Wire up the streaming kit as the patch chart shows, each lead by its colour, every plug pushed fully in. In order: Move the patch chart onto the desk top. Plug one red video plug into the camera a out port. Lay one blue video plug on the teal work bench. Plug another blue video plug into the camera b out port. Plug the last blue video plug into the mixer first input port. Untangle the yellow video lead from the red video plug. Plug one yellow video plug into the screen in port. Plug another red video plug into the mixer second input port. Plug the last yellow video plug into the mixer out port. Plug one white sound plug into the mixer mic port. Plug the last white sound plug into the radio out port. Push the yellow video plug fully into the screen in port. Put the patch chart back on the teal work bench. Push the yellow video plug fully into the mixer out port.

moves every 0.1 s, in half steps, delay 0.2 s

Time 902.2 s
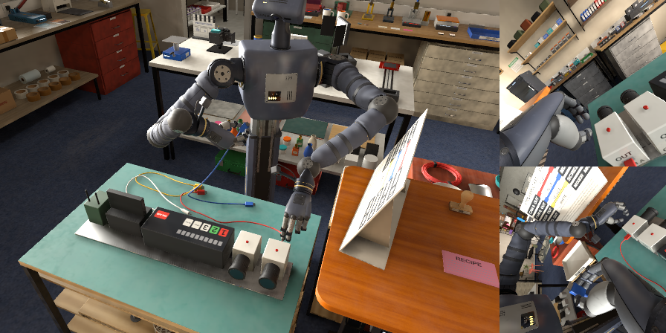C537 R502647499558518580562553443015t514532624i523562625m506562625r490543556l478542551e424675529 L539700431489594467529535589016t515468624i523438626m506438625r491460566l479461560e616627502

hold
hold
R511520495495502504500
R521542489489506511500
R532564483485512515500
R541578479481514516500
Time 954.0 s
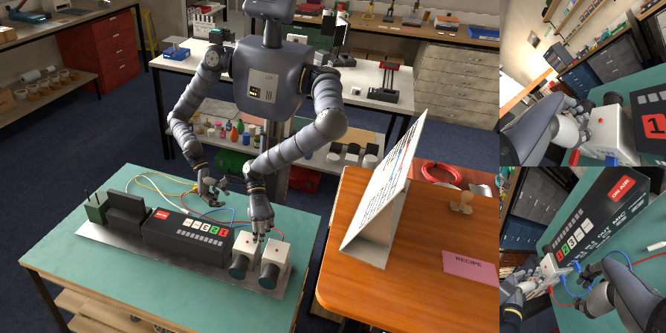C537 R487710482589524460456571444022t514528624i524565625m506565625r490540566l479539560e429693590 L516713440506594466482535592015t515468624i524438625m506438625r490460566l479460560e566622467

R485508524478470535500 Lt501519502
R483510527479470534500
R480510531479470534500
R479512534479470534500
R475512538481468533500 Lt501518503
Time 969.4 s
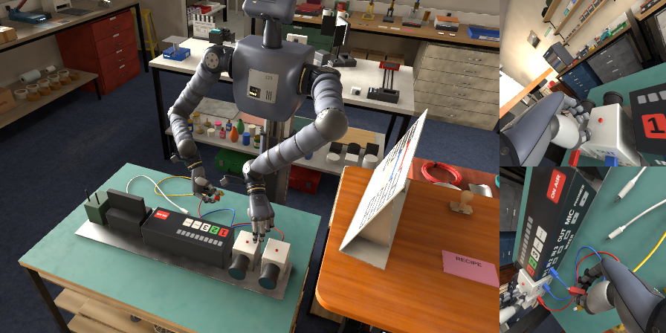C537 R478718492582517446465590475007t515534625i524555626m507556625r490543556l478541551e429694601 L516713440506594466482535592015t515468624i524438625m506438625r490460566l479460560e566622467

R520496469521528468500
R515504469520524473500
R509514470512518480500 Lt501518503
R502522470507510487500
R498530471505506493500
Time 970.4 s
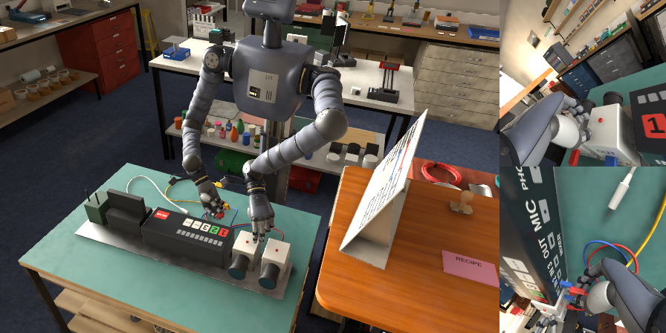C537 R483723475562503422502600506007t515534625i524554626m507556625r490543556l478541551e445701590 L516713440506594466482535592015t515468624i524438625m506438625r490460566l479460560e566622467

hold
R498504496
hold
hold
hold
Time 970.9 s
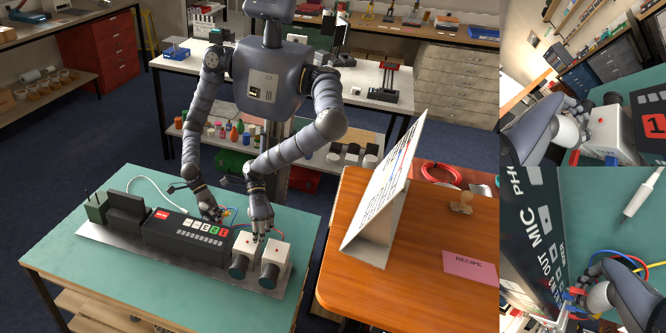C537 R482730471562503422502600506007t515534625i524554626m507556625r490543556l478541551e446701586 L516713440506594466482535592015t515468624i524438625m506438625r490460566l479460560e566622467

hold
R498504496
hold
hold
hold
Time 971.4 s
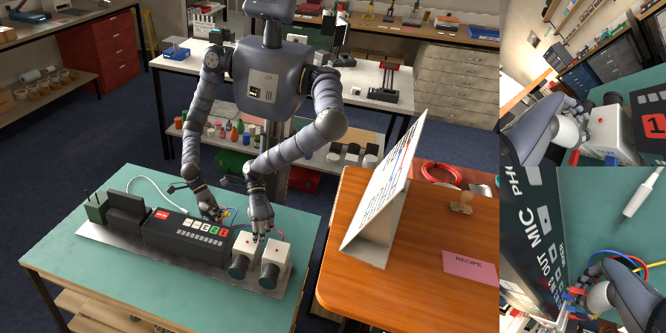C537 R482730471562503422502600506007t515534625i524554626m507556625r490543556l478541551e446701586 L516713440506594466482535592015t515468624i524438625m506438625r490460566l479460560e566622466

hold
Lt501519502
hold
hold
hold
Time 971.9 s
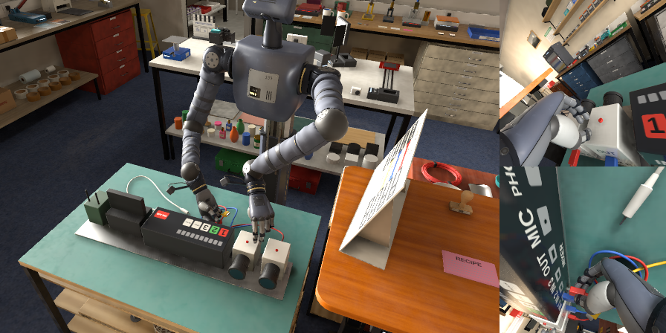C537 R482730471562503422502600506007t515534625i524554626m507556625r490543556l478541551e446701586 L516713440506594466482535592015t515468624i524438625m506438625r490460566l479460560e566622467

hold
hold
Lt501518503
hold
hold
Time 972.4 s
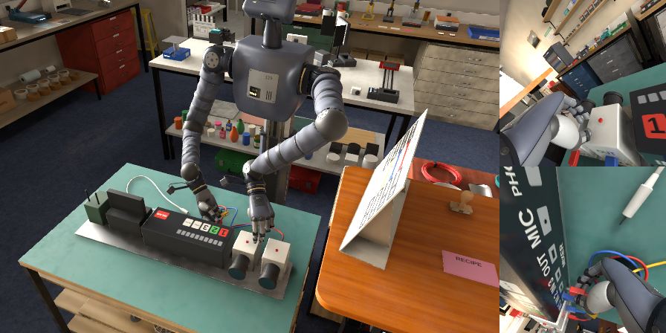C537 R482730471562504422502600506007t515534625i524554626m507556625r490543556l478541551e446701586 L516713440506594466482535592015t515468624i524438625m506438625r490460566l479460560e566622467

hold
hold
hold
hold
hold
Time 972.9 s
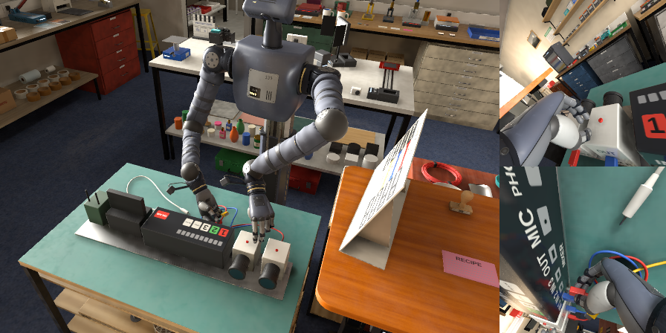C537 R482730471562504422502600506007t515534625i524554626m507556625r490543556l478541551e446701586 L516713440506594466482535592015t515468624i524438625m506438625r490460566l479460560e566622467

hold
Lt501518503
hold
hold
hold
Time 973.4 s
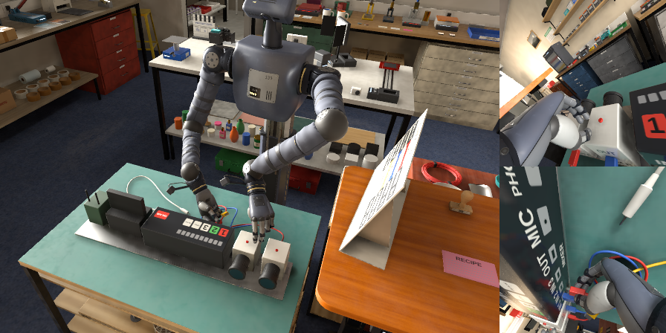C537 R482730471562504422502600506007t515534625i524554626m507556625r490543556l478541551e446701586 L516713440506594466482535592015t515468624i524438625m506438625r490460566l479460560e566622467

hold
hold
Lt501518502
hold
hold
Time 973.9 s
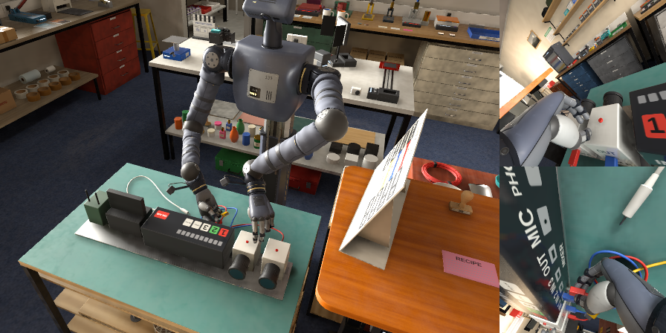C537 R482730471562503422502600506007t515534625i524554626m507556625r490543556l478541551e446701586 L516713440506594466482535592015t515468624i524438625m506438625r490460566l479460560e566622467

hold
hold
hold
hold
Lt501518503
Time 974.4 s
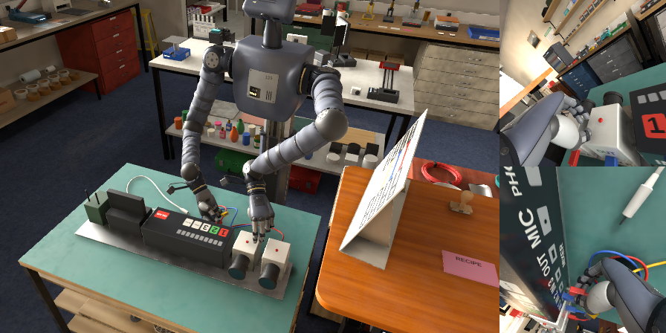C537 R482730471562504422502600506007t515534625i524554626m507556625r490543556l478541551e446701586 L516713440506594466482535592015t515468624i524438625m506438625r490460566l479460560e566622467

hold
hold
hold
hold
hold
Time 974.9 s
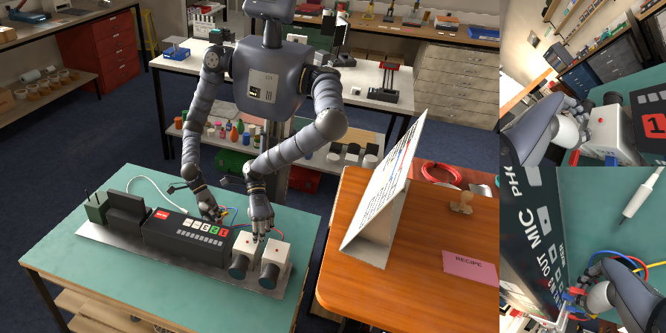C537 R482730471562504422502600506007t515534625i524554626m507556625r490543556l478541551e446701586 L516713440506594466482535592015t515468624i524438625m506438625r490460566l479460560e566622467

hold
hold
hold
hold
hold
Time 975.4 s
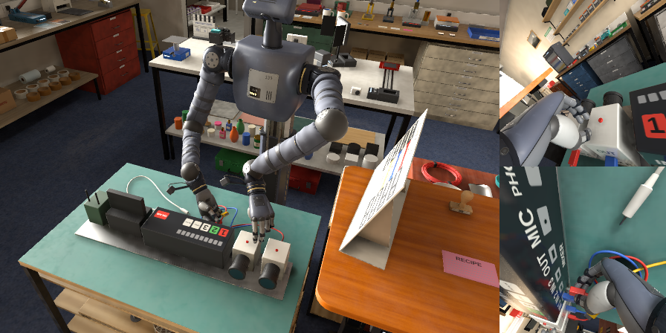C537 R482730471562504422502600506007t515534625i524554626m507556625r490543556l478541551e446701586 L516713440506594466482535592015t515468624i524438625m506438625r490460566l479460560e566622467

hold
hold
hold
hold
hold
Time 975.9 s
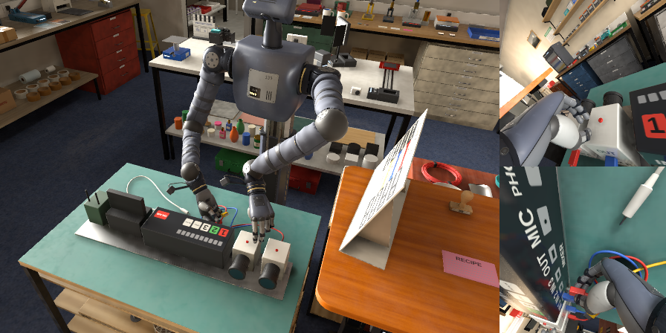C537 R482730471562504422502600506007t515534625i524554626m507556625r490543556l478541551e446701586 L516713440506594466482535592015t515468624i524438625m506438625r490460566l479460560e566622467

hold
hold
R498504492503494496500t503523491i497488495m498489495
R496504488506488494500t503525490i496487495m498488494
R493504488506488494500t503526490
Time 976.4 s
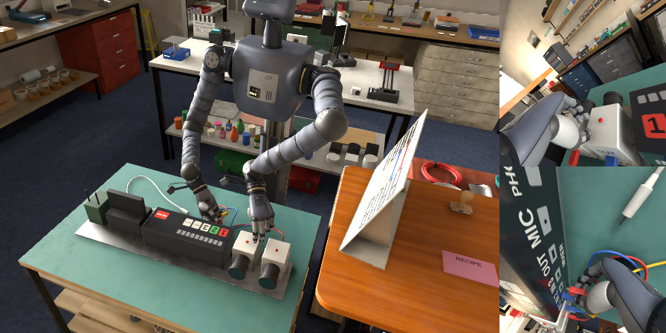C537 R482730471562504422502600506007t515534625i524554626m507556625r490543556l478541551e446701586 L516713440506594466482535592015t515468624i524438625m506438625r490460566l479460560e566622467

R495504487504492495500
Rt503527489i497485494m500487494 Lt501518503
Rt504530487i497483493m500486493
Rt504534485i496482492m499484492
Rt503527489i496486494m498487494
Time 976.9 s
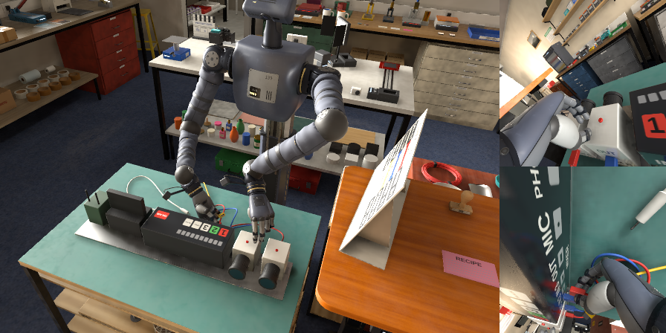C537 R481731469568504427505599510006t515534625i523554626m506556625r490543556l478541551e444700581 L516713440506594466482535592015t515468624i524438625m506438625r490460566l479460560e566622467

Rt503527490m497488494
Ri501485494
Rm499488494
hold
hold
